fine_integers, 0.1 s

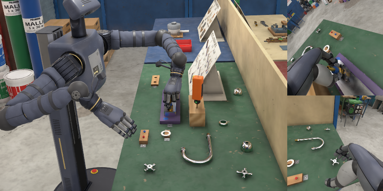R 410 -424 174, 20 46 -86, 92 -40 0, 70, tips 15 4 125, 21 89 125, 4 89 125, -13 89 121, -27 90 109. L 493 -24 67, 0 0 -100, 13 99 0, 15, tips 18 -32 124, 23 -61 125, 7 -63 125, -10 -42 56, -22 -42 51. Base. Camera 825 -1475 838, -27 86 -43, 96 28 -6
41008,-42399,17417,-23286,-15297,-6300,7004,1506,421,12463,2088,8921,12544,369,8930,12539,-1282,8949,12135,-2748,8972,10904,49335,-2440,6675,-2116,-31325,9,1485,1765,-3221,12353,2313,-6114,12483,713,-6298,12479,-1001,-4218,5608,-2193,-4200,5097,0,0,0

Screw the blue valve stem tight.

40978,-42451,17343,-23279,-15294,-6300,7027,1509,447,12464,2084,8880,12543,373,8884,12542,-1278,8946,12133,-2741,9086,10879,49568,-2464,6663,-8977,-30084,0,0,1874,-6673,10666,2105,-4497,11845,541,-4395,11560,-1049,-4169,5674,-2157,-4201,5082,14,0,0
